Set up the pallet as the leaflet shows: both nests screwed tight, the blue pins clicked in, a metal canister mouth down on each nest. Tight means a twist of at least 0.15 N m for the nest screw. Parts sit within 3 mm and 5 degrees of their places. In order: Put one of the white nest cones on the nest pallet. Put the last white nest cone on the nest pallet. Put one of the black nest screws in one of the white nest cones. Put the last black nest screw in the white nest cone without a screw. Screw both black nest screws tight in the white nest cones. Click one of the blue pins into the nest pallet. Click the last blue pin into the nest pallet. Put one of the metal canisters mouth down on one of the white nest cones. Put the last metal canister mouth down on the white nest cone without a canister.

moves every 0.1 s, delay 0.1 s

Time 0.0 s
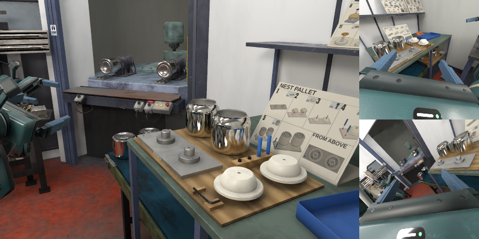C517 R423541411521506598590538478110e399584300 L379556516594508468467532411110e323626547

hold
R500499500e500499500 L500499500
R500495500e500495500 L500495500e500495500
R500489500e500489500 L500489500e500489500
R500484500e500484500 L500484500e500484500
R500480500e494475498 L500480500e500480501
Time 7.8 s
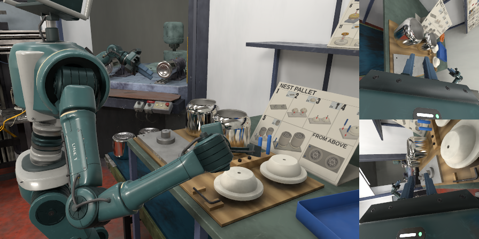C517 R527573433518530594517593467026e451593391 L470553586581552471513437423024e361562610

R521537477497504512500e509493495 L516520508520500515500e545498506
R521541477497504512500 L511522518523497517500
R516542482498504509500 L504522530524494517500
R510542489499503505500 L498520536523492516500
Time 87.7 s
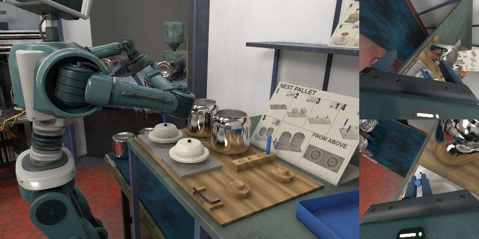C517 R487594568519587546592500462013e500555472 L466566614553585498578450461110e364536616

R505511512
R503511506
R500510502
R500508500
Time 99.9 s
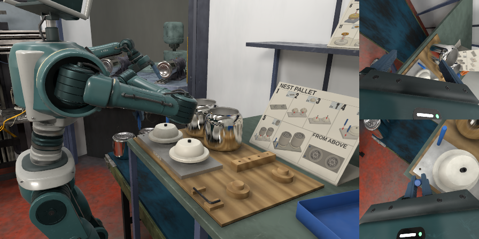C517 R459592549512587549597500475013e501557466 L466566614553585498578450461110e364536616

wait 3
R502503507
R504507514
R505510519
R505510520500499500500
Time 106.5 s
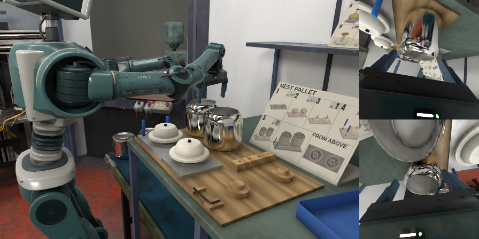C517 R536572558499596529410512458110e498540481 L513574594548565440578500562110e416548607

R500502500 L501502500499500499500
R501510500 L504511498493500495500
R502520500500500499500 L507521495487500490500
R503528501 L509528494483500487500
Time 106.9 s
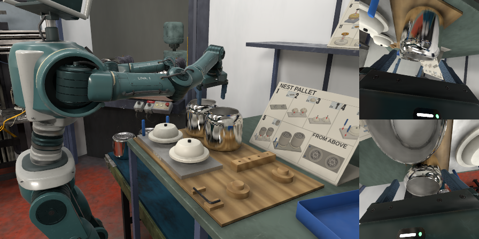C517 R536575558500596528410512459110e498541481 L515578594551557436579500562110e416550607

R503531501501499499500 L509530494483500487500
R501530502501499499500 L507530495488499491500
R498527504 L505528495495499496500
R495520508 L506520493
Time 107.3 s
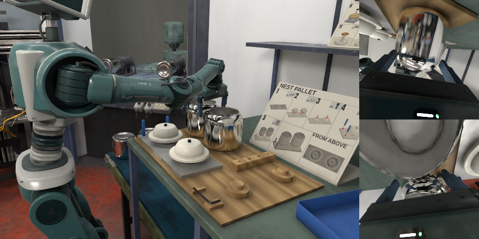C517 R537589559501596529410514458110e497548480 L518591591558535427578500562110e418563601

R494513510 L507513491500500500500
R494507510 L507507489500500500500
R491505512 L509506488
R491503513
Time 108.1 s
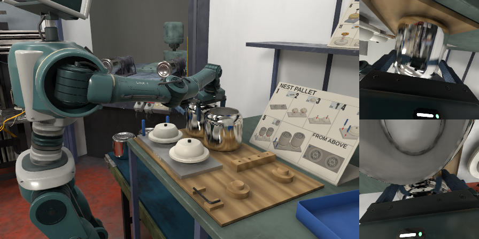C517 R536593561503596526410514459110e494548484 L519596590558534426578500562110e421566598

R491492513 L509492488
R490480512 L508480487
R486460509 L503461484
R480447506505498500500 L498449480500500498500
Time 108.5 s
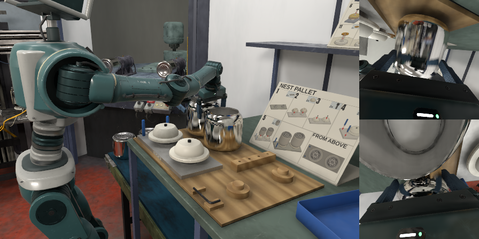C517 R537589560503597525410513459110e495547484 L520591590558535427578500562110e420565599

R479449504511495497500 L495451478501498493500
R479458503517492495500 L494459476503496487500
R478462502521490493500e513523466 L493462475504496483500
R475462501525489491500 L490461473505497478500
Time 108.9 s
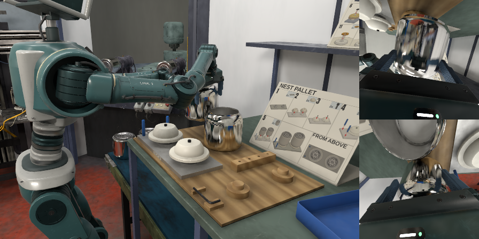C517 R533570557509592538414527456110e501546473 L515571585566530431575487565110e408562607

R473464499528487489500 L489464472507498475500
R472469498529486488500 L489469472508499474500
R473475498528485489500 L490475473509500475500
R473481499528483490500 L491480475510501477500
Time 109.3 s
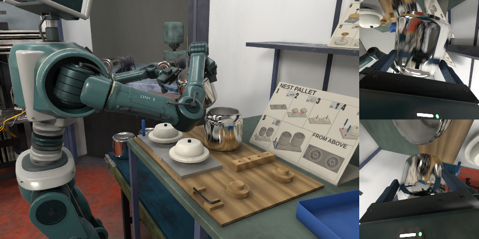C517 R527556552518569570429558460110e505558454 L507558579576513436562453563110e394566610

R473485500529482489500 L491484476512501479500
R473489500529480488500 L491487476513501479500
R472492500528479488500 L492490477514501480500
R473496500525480487500 L493493478513501481500
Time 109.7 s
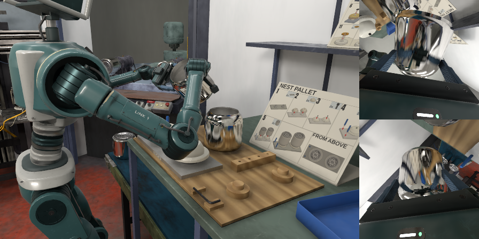C517 R521551548509534594451584475110e500573438 L501552573577502436542424550110e387571608

R474498501523481486500 L494495479513502481500
R474501501522481484500 L494497479513503480500
R475502500521481483500e477527512 L493499478514503480500
R475502500520481481500e477525522 L493499479514504479500
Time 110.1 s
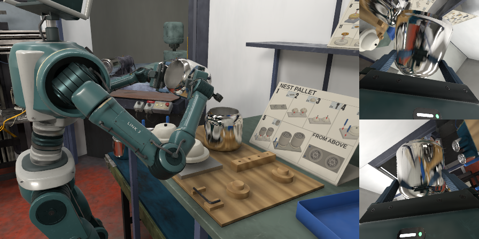C517 R515550544490502599477597496110e491584430 L496552569574495433520406529110e384577605

R475502500519481479500e482519526 L494499480514505478500
R475501500517482477500 L495500481514508477500
R476501500515483476500 L495500481514510477500
R476501500514484474500 L495499480514512477500
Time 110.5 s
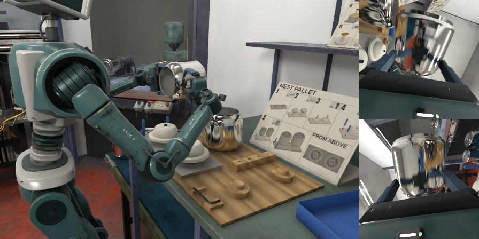C517 R509552540464486592508598519110e484592437 L492553565565490425491401505110e385584599

R477501500513486472500 L495499480515512476500
R478502499512489472500 L495500481516513476500
R478504499511492472500 L495502481516513477500
R479505498511495473500 L495504481515513477500
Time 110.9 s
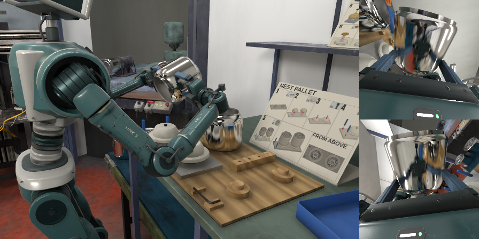C517 R503553536444492583542583537110e486590441 L488554562548493412458411484110e392586596

R480506498511495473500 L494506480516513477500
R481509498511494472500 L493509480518512477500
R482512498511493470500e499501504 L493512480519510476500
R482516499510493470500 L494515481519509477500
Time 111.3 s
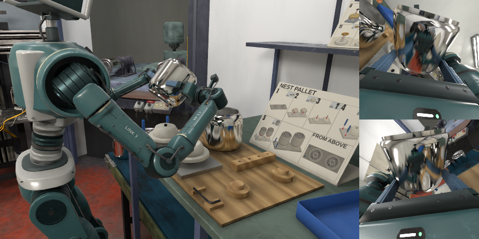C517 R499558532441506580570553548110e487589439 L485558559534506406428437470110e398584596

R483519500509494470500 L494519482520508477500
R485524501508495470500 L496523484520507477500
R488528503507495471500 L499527486520506477500
R491534505507496474500 L502534488518505479500
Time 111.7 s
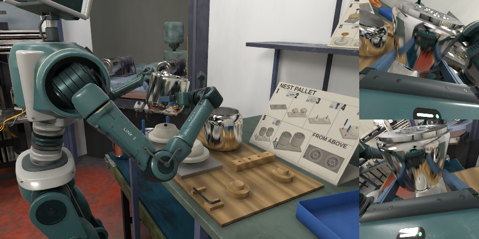C517 R496567529445525580583510554110e486590435 L482568556532525409411475462110e397585596

R492537507506497479500 L503537489515504483500
R491533507503497489500 L503531489508503491500e497512489
R491524507 L502521489
R491512507 L502510489
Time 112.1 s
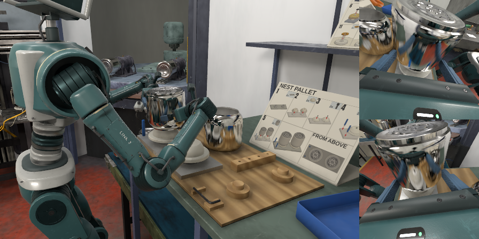C517 R497582529453534581583486554110e481594430 L482583557536535414408499462110e393588594

L502503489
R491500508
hold
L503499489
R491503507 L502502488
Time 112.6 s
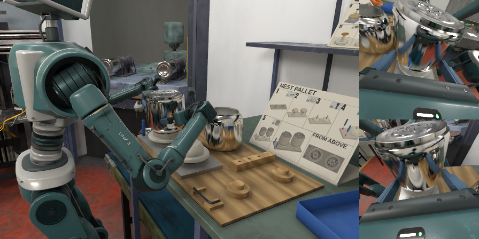C517 R496584529452534581583487554110e480595429 L482585556535535413407499462110e392589593

R490506506 L502505488
R490509507 L502508488
R491509508 L503509489
R492505508
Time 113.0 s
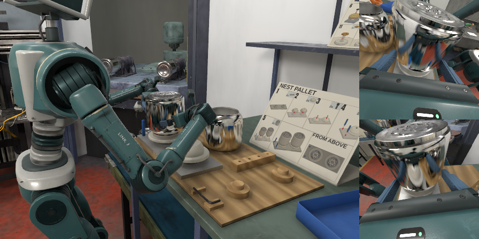C517 R496586528452534581583487554110e479595428 L481587556535535413407499462110e391590593

L504501490499501499500
hold
hold
R492499508 L504500490
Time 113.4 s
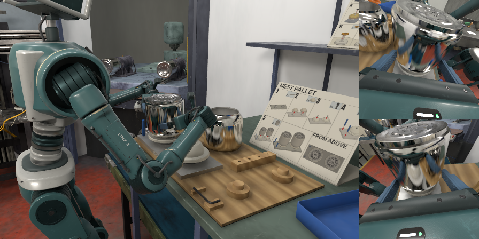C517 R496588529451535580582487555110e479595429 L481589556534535413407500464110e391590592

R492500508 L504502490
R492504508e495505508 L504506490
R492507508 L504509490
R492505508
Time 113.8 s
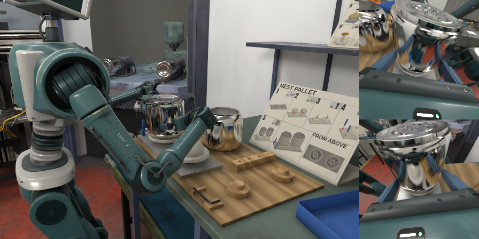C517 R496590529451534580582487556110e478596429 L481590556534535412407500464110e391590592

R492503508
hold
hold
R500502502 L502502500
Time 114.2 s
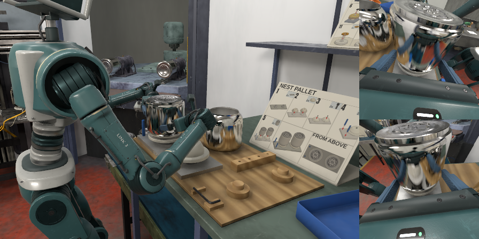C517 R496590529451533581582487555110e477596429 L481590556534534412407501464110e391591592

R507499496 L501499509
R510490493 L499486514
R509480492 L497474513
R509471490499501499500 L499464512502499501500
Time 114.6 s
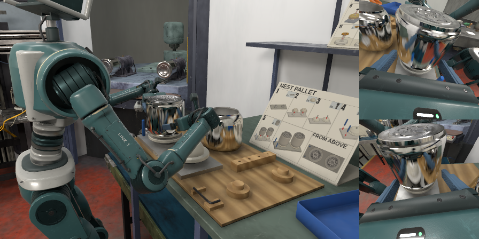C517 R499587527450533580582487556110e479595429 L481587560534534412407500464110e392589593

R514467488497502500500 L504457513503498502500
R524473487493506500500 L514455510505496503500
R533484487489510499500 L524459506507493504500
R541492486486513499500 L533468501509492505500
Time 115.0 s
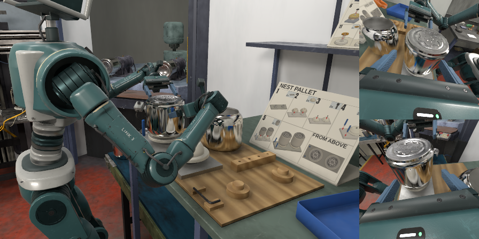C517 R507575521456540580585490551110e486589427 L485568565537541416409499459110e397581599

R545495485484514499500 L538479497511491506500
R545496486484513498500e518477501 L543492494511490506500
R543496488486512498500 L546502491511490506500
R542499494491509499500 L547511490510492505500
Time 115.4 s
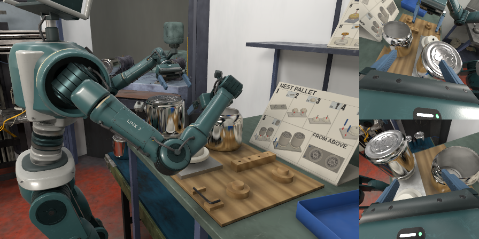C517 R526572515473559576594499534110e495578425 L503561563543556430415499447110e413570601

R543502499495505499500 L547516492507494503500
R543503503 L546522494504496502500e532494477
R542503506 L543525495
R535503505 L536524496
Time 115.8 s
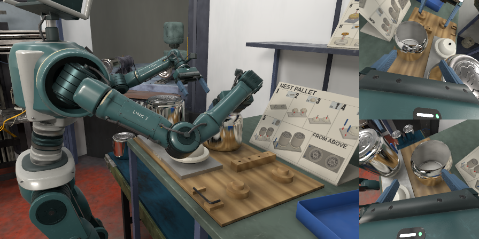C517 R545573514478564573596501528110e501569431 L523568560545565438420499440110e429564593

R525503504 L528519497
R513501502 L516511498
hold
hold
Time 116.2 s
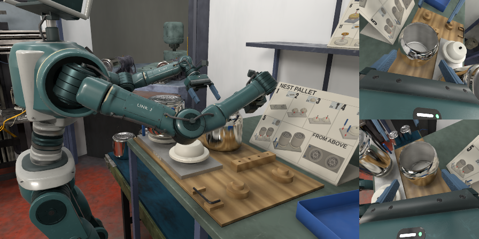C517 R555574515478564573596501528110e505562439 L533574558545565439420499440110e437561585

hold
hold
hold
R499514505508500503500 L503514497493500495500
R497528510516499505500 L506528494487501490500
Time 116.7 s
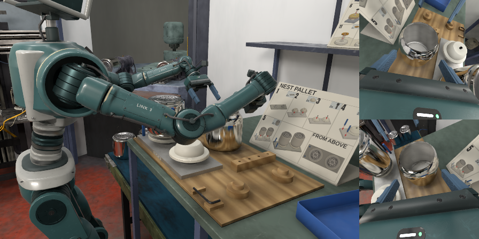C517 R554574515478564574596500528110e505562438 L533574559546565439420500440110e437561585

R497536513520499506500 L508537492483501487500
R498537512520500506500 L509537491482501487500
R497536510514500505500 L507536492488501491500
R497532508507500502500 L506531493494500496500
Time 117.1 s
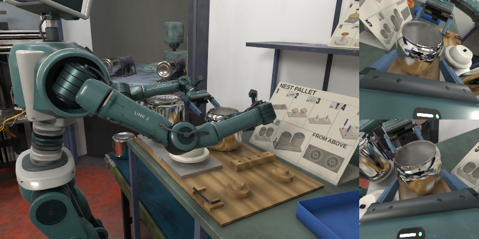C517 R553588520473540588596500529110e500573441 L536589555554540426419500441110e434573579

R496522509 L505522492
R495514510 L505515490
R495507511 L506507489
R494505513 L506503486
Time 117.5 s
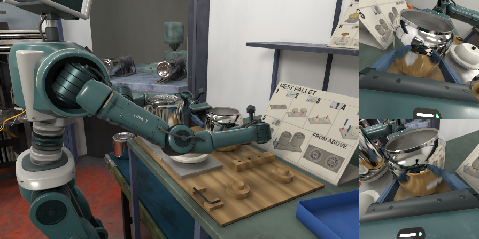C517 R552598524473534590596500529110e498575445 L539599553555534424419500441110e436575574

R493504514
L506500485
hold
L505500485
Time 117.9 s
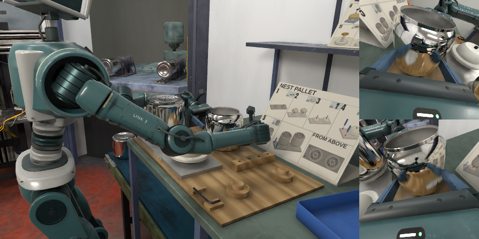C517 R552599524474534590596500528110e498575445 L539600553556535425420500441110e437574574

hold
hold
R493492513 L505490486
R493479513 L505477486
R493461513e501497502 L504459486
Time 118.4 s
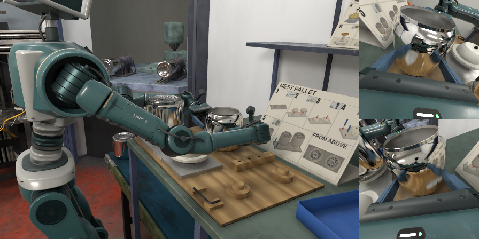C517 R553598524474535590596500528110e498576445 L539600553556535425420499440110e436574574

R491449511501498501500e503494502 L502448485
R488445508500498506500 L499444481496501502500
R485446504499498512500 L495445477492501507500
R482446500498499517500 L493446473488501512500e507491499
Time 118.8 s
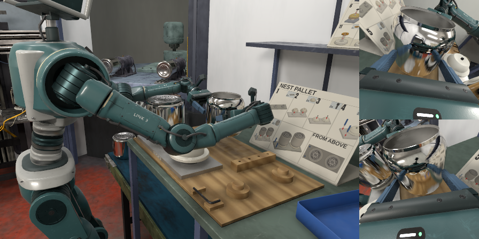C517 R552579523472535590596504528110e500573442 L539580552555535424420496440110e435572579

R480448498497500522500 L490448471484501515500
R479452496496501527500 L489452469481500518500
R478457496495502529500 L488457468480499520500
R478464495494502530500 L487464468480498521500
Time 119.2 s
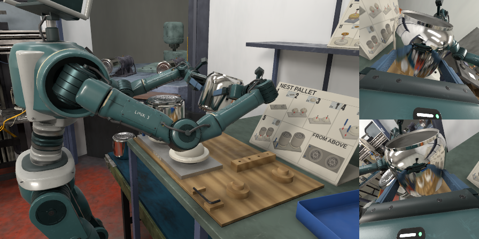C517 R547558518464529589590535525110e502568438 L534559546550529418427464442110e436568581

R477471495494503530500 L487470468480498522500
R477478496494506528500 L488477469481499521500
R477484496494509527500e489517485 L490482471483501520500
R477489496494512526500 L491487472485504521500
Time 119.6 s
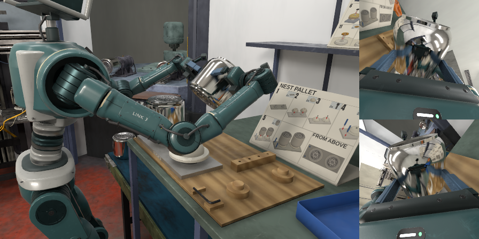C517 R540545511461520590568572513110e501570432 L528547538548520415449428454110e435570582

R477493496494514525500 L492491473486505521500
R477497496494514525500 L493494474486502520500
R478498496495514525500 L493494475487498519500e500510491
R479498496495515526500 L492495475489495520500
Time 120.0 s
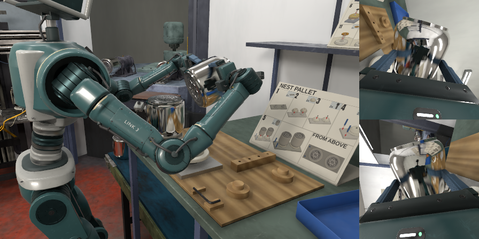C517 R533542505477516596537593494110e494576418 L524543533542516411476407472110e435570581

R479499496495515526500 L492495474490493522500
R480499496495513527500e486501475 L492496474493491523500
R481499496496511528500e489498479 L492497473495490524500
R482501496496508528500e491495481 L491498472498488525500
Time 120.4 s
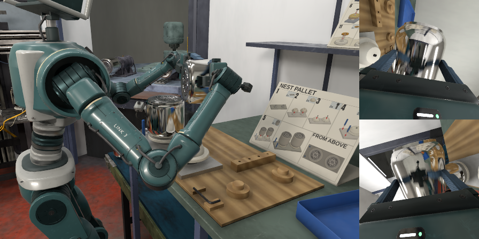C517 R527541499493518598496598482110e487577404 L521542529548520415511402483110e432572583

R483502496496506529500e492494483 L490499472501487525500
R484504497497504528500 L489501472504486525500
R486506498497503527500 L489504473506486524500
R488509499497501526500 L489507473506486523500
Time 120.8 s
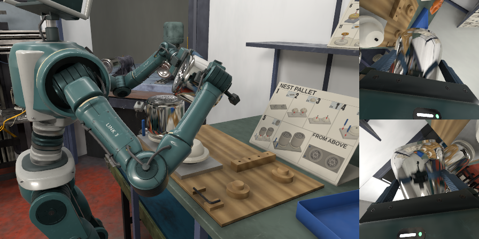C517 R521542492494522597454586478110e482574394 L517543524555543428550415488110e433564588

R489512499497499526500 L489509473507486523500
R490514499496499526500 L490511473508487523500
R490517500494499525500 L490515474508488523500
R490522501492499524500 L490519475507490524500
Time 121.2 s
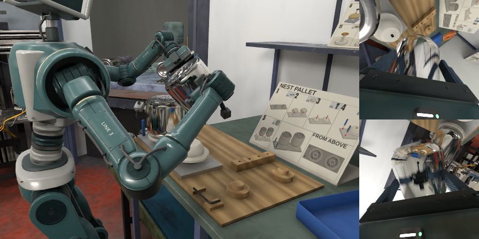C517 R518547487485523596425561474110e479572389 L513547519550571450580440493110e440551586

R491526502490500524500e499498498 L490523476506492525500
R493531504488499524500e503500503 L493528479505492525500
R495536507488497523500 L495533481504492525500
R497543510489495520500 L497540484502493521500
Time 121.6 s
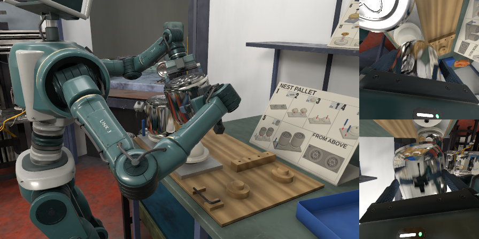C517 R516558484474530592410526465110e478570387 L510558515525592469597475502110e448542576

R498546511491495515500 L498543485501493516500
R496538512495497508500 L499536486498496509500
R494526511 L500524486e500517493
R493513511 L500511486e499513496
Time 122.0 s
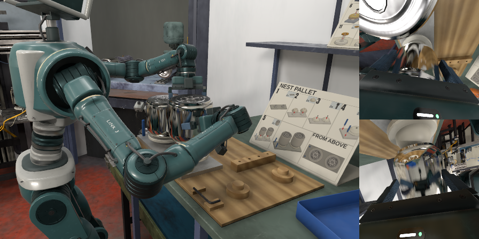C517 R517577483460535585410500457110e481573392 L509576515502598478599501512110e451546569

hold
hold
R494502510 L501501485
R494505510 L500504485
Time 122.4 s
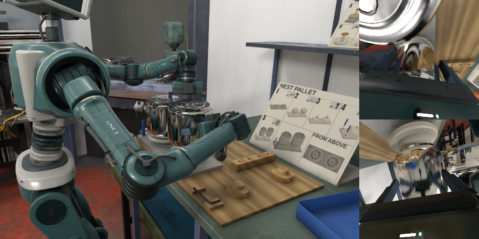C517 R517580483460535584410499457110e480574392 L509579515502598478599501511110e450548569

R494508510 L500507485
R494509511 L501507486
R494506511 L501504486
hold
